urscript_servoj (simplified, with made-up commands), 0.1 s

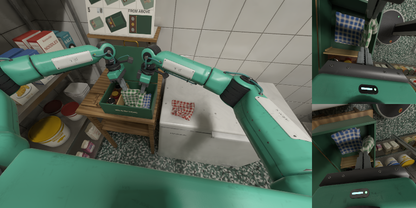R joints 78 2 -79 75 -92 86 161, 572 156 191, -14 25 -96, -99 -4 13, 2. L joints 87 54 -92 99 -76 81 -44, 574 258 193, -13 -26 -96, -99 -2 14, 2. Torso joints 720. Base. Head 9 52. Camera 131 14 654, 61 9 -79, 15 -99 0
right: servoj([1.3627, 0.0273, -1.3742, 1.3171, -1.6133, 1.4990, 2.8076])
right: rq_move(250)
left: servoj([1.5264, 0.9343, -1.6001, 1.7301, -1.3323, 1.4177, -0.7664])
left: rq_move(250)
set_torso([0.720])
set_base([0.000, 0.000, 0.0000])
set_head([0.1502, 0.9012])

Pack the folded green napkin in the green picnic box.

right: servoj([1.3385, 0.0277, -1.3673, 1.3167, -1.5941, 1.5110, 2.8105])
left: servoj([1.5300, 0.9332, -1.6314, 1.7287, -1.3023, 1.4227, -0.7668])
left: rq_move(255)
set_base([0.000, 0.000, -0.0001])
